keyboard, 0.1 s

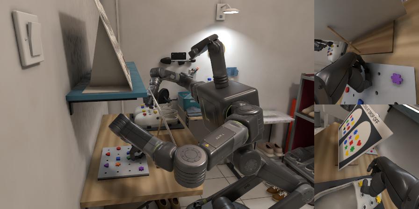R -22 389 1194, 6 99 -11, -46 -7 -89, 14, tips 17 26 107, 17 67 108, 7 43 74, -10 40 66, -22 39 60. L -84 504 856, -15 98 15, -66 1 -75, 6, tips 17 -30 106, 18 -60 108, 7 -43 68, -10 -41 60, -22 -40 55. Base. Camera 514, 0 29 96, 100 1 0

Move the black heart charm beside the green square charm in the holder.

L> x2 index 0 -1 0
